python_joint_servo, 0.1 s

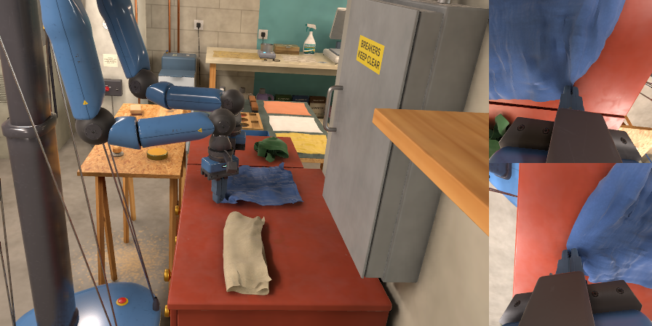R joints -6 2 97 0 -98 -114, 447 -178 934, 0 0 -100, 87 49 0, 5. L joints -25 14 81 0 -95 -67, 481 26 935, 0 0 -100, -100 5 0, 3. Torso joints 844. Base. Camera 418 -1292 1530, 8 91 -40, 100 -6 6
right.servo_j([-0.104, 0.033, 1.686, -0.002, -1.715, -1.981])
right.gripper.move(0.005)
left.servo_j([-0.440, 0.247, 1.417, 0.001, -1.666, -1.178])
left.gripper.move(0.003)
torso.move(0.844)
base.move(0.000, 0.000, 0.000)

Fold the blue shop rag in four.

right.servo_j([-0.104, 0.016, 1.697, 0.000, -1.717, -1.872])
right.gripper.move(0.000)
left.servo_j([-0.440, 0.249, 1.412, 0.001, -1.664, -1.178])
left.gripper.move(0.001)
